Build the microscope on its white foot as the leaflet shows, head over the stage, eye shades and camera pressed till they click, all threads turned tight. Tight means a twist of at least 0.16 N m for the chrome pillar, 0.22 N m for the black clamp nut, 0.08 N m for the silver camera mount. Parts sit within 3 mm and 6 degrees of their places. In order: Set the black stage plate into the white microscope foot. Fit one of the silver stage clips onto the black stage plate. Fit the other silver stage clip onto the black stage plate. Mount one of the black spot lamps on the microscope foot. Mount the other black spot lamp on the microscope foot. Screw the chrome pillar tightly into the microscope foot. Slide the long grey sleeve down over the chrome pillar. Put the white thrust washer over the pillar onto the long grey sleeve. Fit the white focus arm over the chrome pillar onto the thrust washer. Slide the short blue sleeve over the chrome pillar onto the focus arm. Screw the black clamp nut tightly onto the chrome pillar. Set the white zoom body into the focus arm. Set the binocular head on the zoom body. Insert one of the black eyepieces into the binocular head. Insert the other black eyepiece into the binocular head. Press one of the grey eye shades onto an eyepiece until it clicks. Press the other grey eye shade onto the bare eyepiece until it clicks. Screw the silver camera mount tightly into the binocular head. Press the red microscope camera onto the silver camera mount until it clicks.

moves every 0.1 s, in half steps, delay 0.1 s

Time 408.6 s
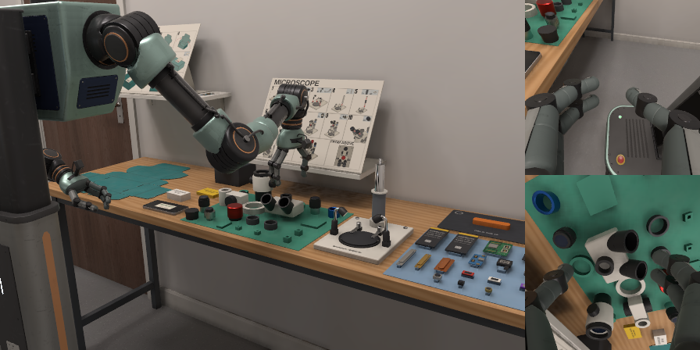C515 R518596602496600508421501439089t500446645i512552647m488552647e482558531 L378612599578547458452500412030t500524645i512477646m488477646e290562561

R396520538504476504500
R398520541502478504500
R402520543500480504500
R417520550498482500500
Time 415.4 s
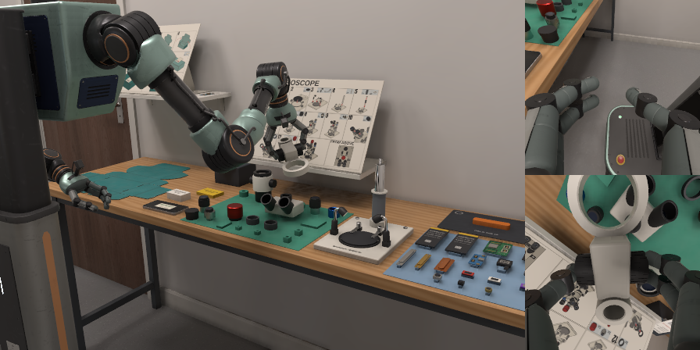C515 R522577613519596523403522490069t500456645i512542647m488542646e481559536 L378612599578547458452500412030t500524645i512477646m488477646e290561561

R588458462508532501500
R586460458506532501500
R587462452502530500500
R585464448500528502500
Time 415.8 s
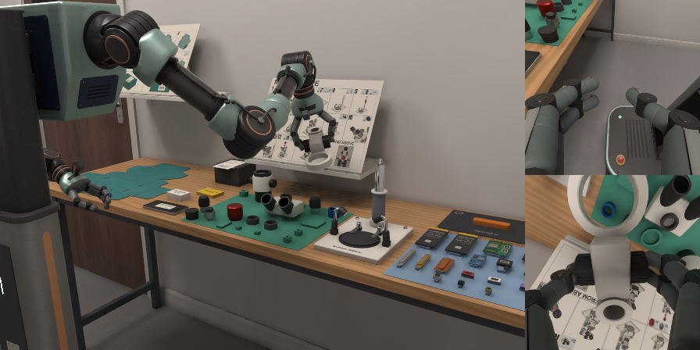C515 R542570605523595523403520516069t500456645i512542647m488542646e494548528 L378612599578547458452500412030t500524645i512477646m488477646e290561560

R582466445498528504500
R582468439495528506500
R580468437493526505500
R578468437493526505500
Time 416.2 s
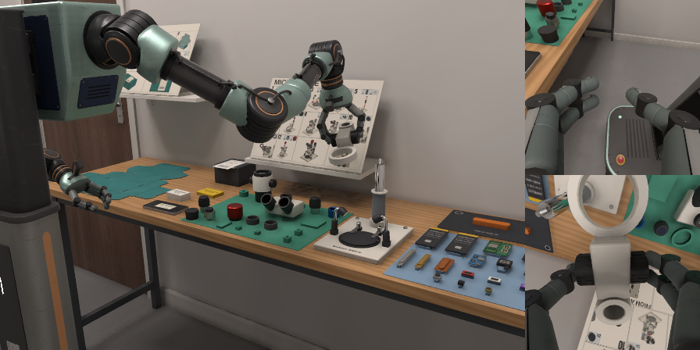C515 R560564593523596516408517534069t500456645i512542647m488542646e501538525 L378612599578547458452500412030t500524645i512477646m488477646e290561560

R580468437495526508500
R576470439495524508500
R563476434493524511500
R539486429492522517500
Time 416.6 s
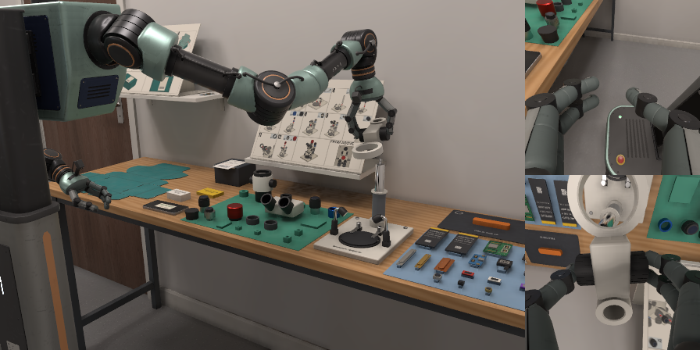C515 R578559579519598508414513550069t500456645i512542647m488542646e506529528 L378612599578547458452500412030t500524645i512477646m488477646e290561560

R498502440492514521500
R465514450492508521500
R455518464494504520500
R462512476497500514500
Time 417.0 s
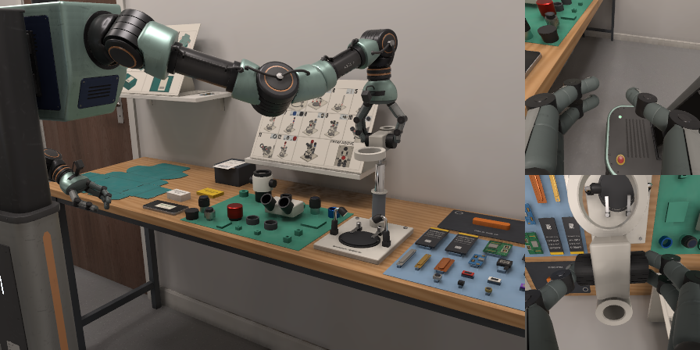C515 R577561567504600502419502558069t500456645i512542647m488542646e508524529 L378612599578547458452500412030t500524645i512477646m488477646e290561561

R477504488497500508500
R488496497
hold
hold
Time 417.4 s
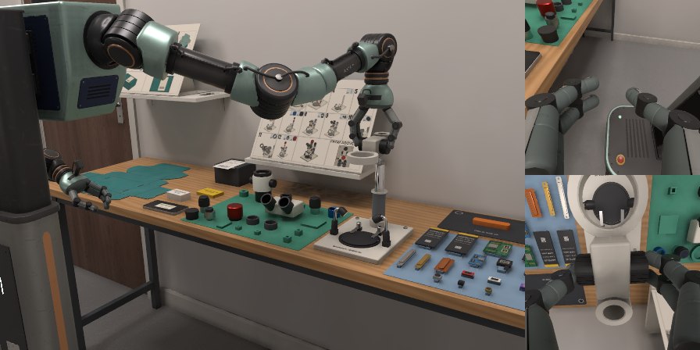C515 R573563565499600500419499558069t500456645i512542647m488542646e508525526 L378612599578547458452500412030t500524645i512477646m488477646e290561561

hold
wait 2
R492492499
hold
hold
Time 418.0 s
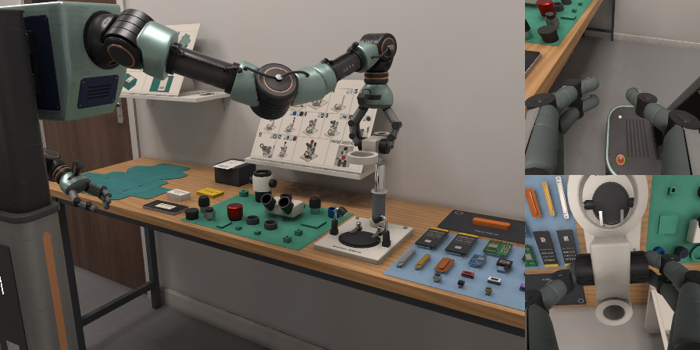C515 R573563565499600500419499558069t500456645i512542647m488542646e507525525 L378612599578547458452500412030t500524645i512477646m488477646e290561561

hold
R496510498
R496526498
R496532498
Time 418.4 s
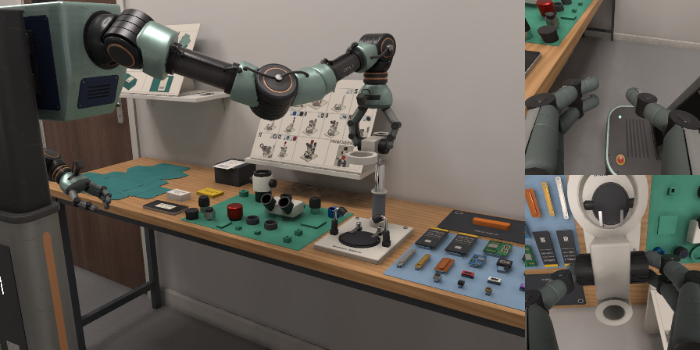C515 R573564565499600500419499558069t500456645i512542647m488542646e507525525 L378612599578547458452500412030t500524645i512477646m488477646e290561561

R496526500500500500500
R494520499500500502500
R496514500498500502500
R496514498496500502500
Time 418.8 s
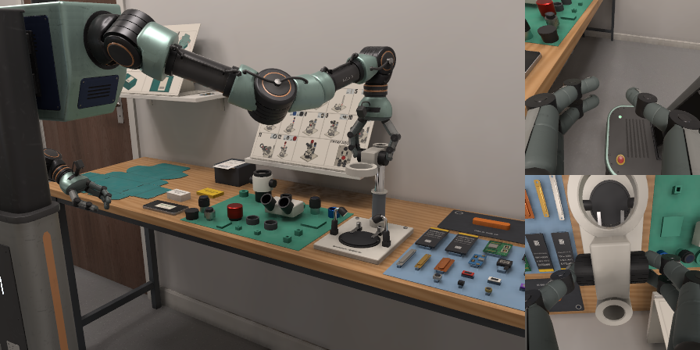C515 R573572565498600500419498558069t500456645i512542647m488542646e506528525 L378612599578547458452500412030t500524645i512477646m488477646e290561561

R496514500496500502500
R496516500496500504500
R498518500494500503500
R496522500
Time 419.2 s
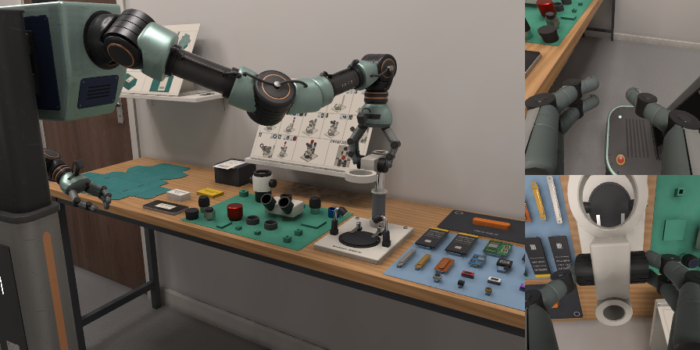C515 R573576565496600497419498558069t500456645i512542647m488542646e506529528 L378612599578547458452500412030t500524645i512477646m488477646e290561561

R496522500496500502500
R496522500
R496522500498500502500
R496524500
